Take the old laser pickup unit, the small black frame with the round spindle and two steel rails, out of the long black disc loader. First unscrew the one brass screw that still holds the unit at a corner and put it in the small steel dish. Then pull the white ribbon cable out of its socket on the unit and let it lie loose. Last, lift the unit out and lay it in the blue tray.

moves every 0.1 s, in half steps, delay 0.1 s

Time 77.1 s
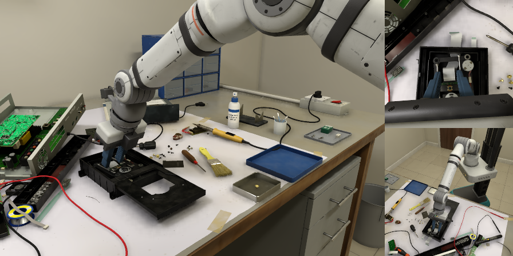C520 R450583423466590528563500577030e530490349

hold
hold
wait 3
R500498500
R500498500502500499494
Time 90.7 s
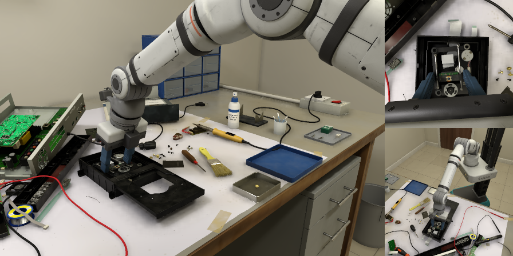C520 R453584421474594522563500577052e530491349

R500498500500500500460
R500498500500500500490
R500498500500500500490
R500500500500500500490
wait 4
R500492500
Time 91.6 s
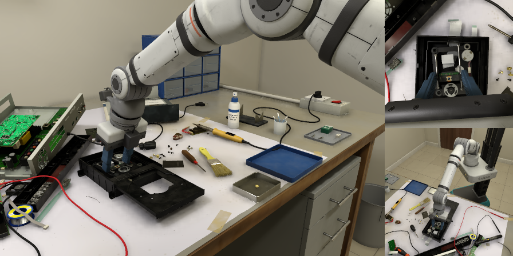C520 R453584421474594522563500577049e530492349

R500486500
R500478500
R499470498
R499458498
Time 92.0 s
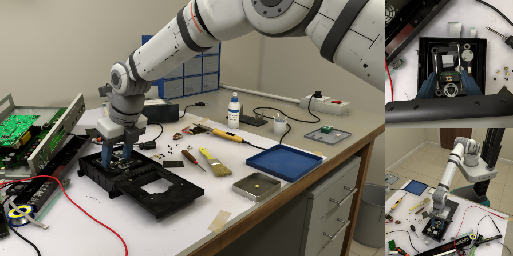C520 R453581421474594522563500577049e530490349

R500452500
R500456500
R500464500
R500480500
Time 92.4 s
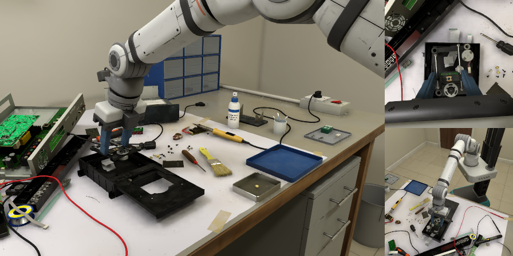C520 R453571421474594522563500577049e531487347

hold
hold
hold
R515498501
R533498503
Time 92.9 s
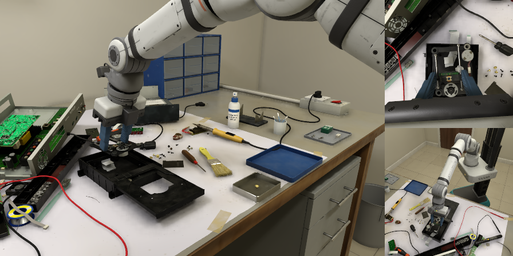C520 R453570421474594521563500577049e532486347

R560498507501502502500
R583500510500504500500
R599498512
R603498513500504500500
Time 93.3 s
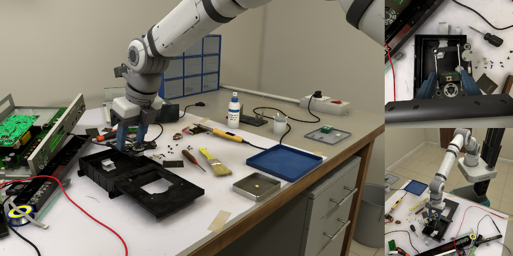C520 R465570422474594522565500576049e538478347

R606500514
R606500514499504498500
R606500514499504498500
R605498512500504500500
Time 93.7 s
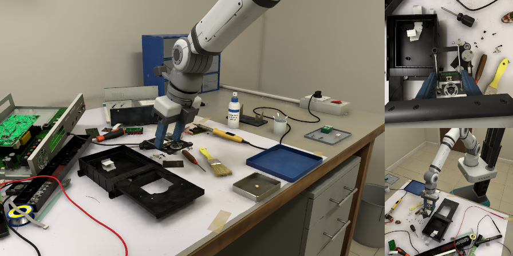C520 R488570425474594523566500575049e550469347

R605500512500504500500
R605500512499504498500
R606502514499504498500
R606500514500504500500
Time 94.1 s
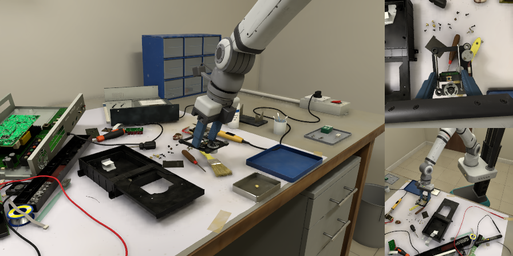C520 R510570428475594523569500573049e562463347

R605502512500504500500
R605502512
R605502512501504497500
R603502513
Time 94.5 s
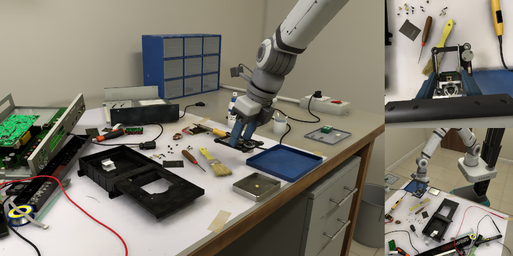C520 R533571430475594524570501571049e573459347

R597506513500504500500
R590512511
R572518510500502500500
R553524506
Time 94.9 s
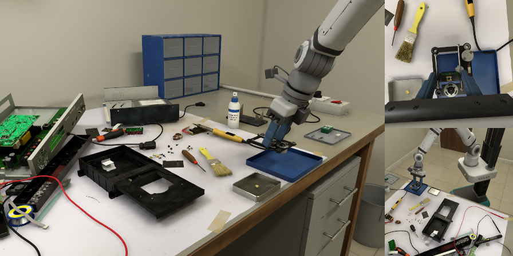C520 R554572433476594525572501569049e582458348

R536522504
R522514502
R511504500
hold
